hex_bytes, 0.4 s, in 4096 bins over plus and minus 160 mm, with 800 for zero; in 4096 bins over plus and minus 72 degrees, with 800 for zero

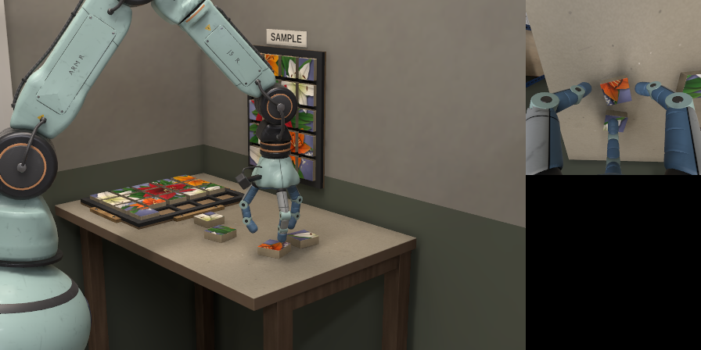R 21 486 1417, 0 100 1, -27 -1 96, 72, tips 0 -44 147, 38 22 146, -38 22 146. Base. Camera 542, 0 26 97, 100 1 0

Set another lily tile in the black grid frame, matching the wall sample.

7FC7E38248028007EC7D6800800800800800800800800800800800800
